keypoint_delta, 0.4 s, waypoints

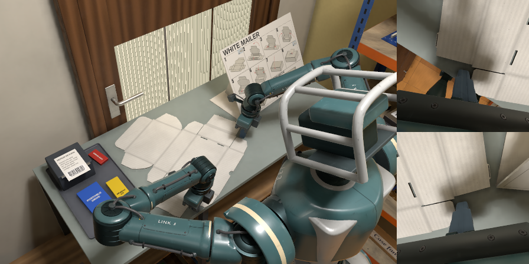R 175 1046 1009, -10 99 6, 48 0 87, 0. L -2 1046 685, -9 99 7, 48 -1 87, 0. Base. Camera 1059, 0 72 70, 100 -1 0

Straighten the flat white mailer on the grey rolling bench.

R499499491498500494503500502 L506502509502500498501500498 B500500500
